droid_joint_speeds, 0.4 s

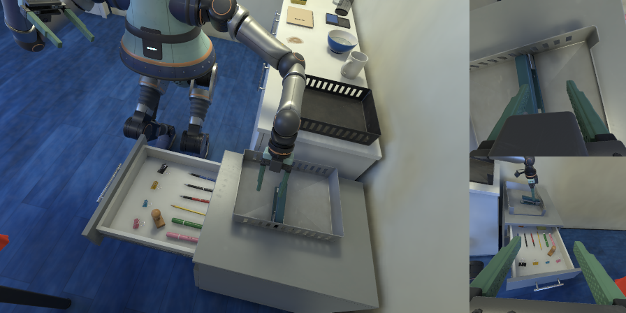R joints 42 41 -4 137 -88 82 -11, 365 -98 963, 38 83 -41, 92 -31 23, 80. L joints 49 67 -43 78 68 -75 -3, 518 514 703, 34 7 -94, -12 -99 -12, 56. Torso joints 143. Camera 890 402 1343, -59 -2 -81, -20 97 12

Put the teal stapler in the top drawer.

[0.00, 0.00, 0.00, 0.00, 0.00, 0.00, 0.00, 0.00, -0.02, 0.08, 0.08, -0.25, 0.09, 0.03, -0.04, 0.30, 0.000]
